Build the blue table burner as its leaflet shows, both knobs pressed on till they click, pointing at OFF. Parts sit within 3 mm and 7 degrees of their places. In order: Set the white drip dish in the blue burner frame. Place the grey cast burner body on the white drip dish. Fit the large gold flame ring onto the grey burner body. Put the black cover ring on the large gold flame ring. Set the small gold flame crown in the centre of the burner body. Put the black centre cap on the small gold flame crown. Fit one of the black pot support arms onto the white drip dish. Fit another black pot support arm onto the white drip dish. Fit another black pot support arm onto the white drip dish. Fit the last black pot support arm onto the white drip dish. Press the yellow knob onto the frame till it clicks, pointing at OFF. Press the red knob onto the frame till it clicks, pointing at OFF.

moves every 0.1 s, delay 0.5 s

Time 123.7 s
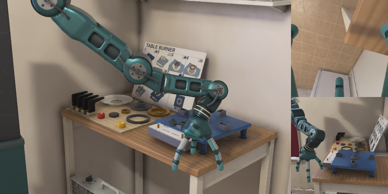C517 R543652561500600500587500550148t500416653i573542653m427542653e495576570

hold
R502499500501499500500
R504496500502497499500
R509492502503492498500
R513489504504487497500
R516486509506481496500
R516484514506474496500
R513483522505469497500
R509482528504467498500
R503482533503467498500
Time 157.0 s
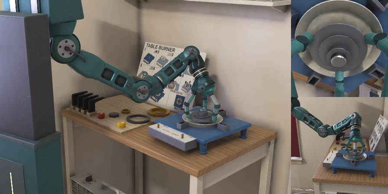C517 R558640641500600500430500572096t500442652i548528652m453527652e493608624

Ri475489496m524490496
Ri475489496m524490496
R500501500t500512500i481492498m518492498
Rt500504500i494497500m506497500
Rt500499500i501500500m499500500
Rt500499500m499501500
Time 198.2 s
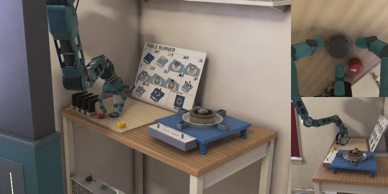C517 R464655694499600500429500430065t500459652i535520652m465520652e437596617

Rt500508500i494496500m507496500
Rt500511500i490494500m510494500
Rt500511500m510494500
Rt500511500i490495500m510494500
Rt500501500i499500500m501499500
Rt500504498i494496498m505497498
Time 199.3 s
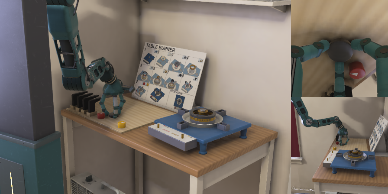C517 R464657694499600501429500430044t500470653i527516653m474515653e437596618

R501490500
R504480498500501500500
R509474494500503500500
R519475488500506501500
R530479483500509501500
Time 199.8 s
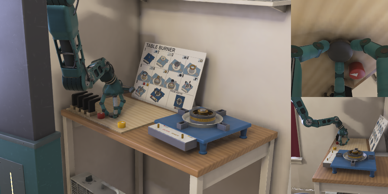C517 R464657694499600500429500430042t500471652i527515652m475514652e437596617

R543482478499512500500
R550483475499514500500
R554484473499516499500
R555485472500516499500
R555485472500516498500
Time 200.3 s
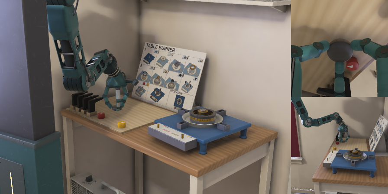C517 R472646690499600501423499436042t500471652i527515652m475514652e439597616

R555486472499515498500
R554486472499515498500
R555486472500516498500
R554485472500516498500
R555485471500515497500
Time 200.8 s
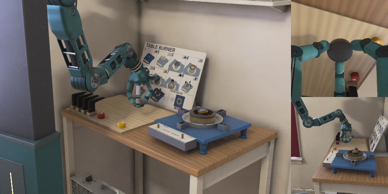C517 R500637676500600501409500459042t500471652i527515652m475514652e448596615

R554485471500515497500
R553486471500515498500
R551489470500515499500i488492495m511494495
R548493470500514499500
R538499473500512500500i488492495
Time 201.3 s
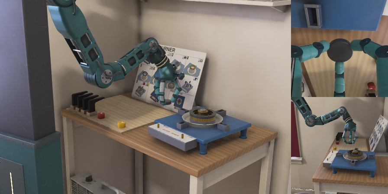C517 R528630661503600500401503486042t500471652i527515652m475514652e461591616

R527504477500510502500i488492495m511495496
R516506484500507502500i488491495m511495496
R509505490500504501500i488491495m511495496
R503503496500502500500i488491495m511495496
R500501498500501500500i488491495m511495496
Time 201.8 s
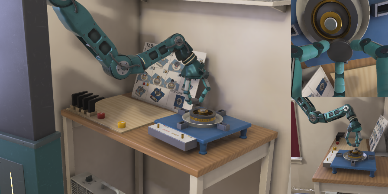C517 R554626646503600500401503512042t500471652i527515652m475514652e478582616

Ri488491495m511495496
Ri488491495m511495496
Ri488491495m511495496
R500502500i488491495m511495496
R501505500i488491495m511495496
